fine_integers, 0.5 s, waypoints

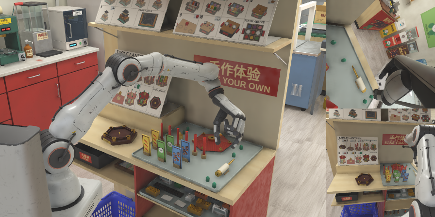R 461 -541 145, -44 14 -89, -16 -99 -7, 23, tips 21 35 176, 22 98 178, 9 62 105, -14 57 94, -31 55 85. Base. Camera -814 -572 831, 90 21 -39, 22 -97 0
46146,-54062,14454,-29450,2051,7004,2336,2132,3507,17641,2160,9777,17831,895,6168,10528,-1374,5704,9407,-3061,5517,8493,0,0,0

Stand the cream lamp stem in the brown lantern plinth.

47447,-54778,6360,-28531,6355,7791,2373,2118,3477,17645,2107,9792,17818,886,6169,10539,-1376,5709,9415,-3038,5517,8503,-11,-7,1
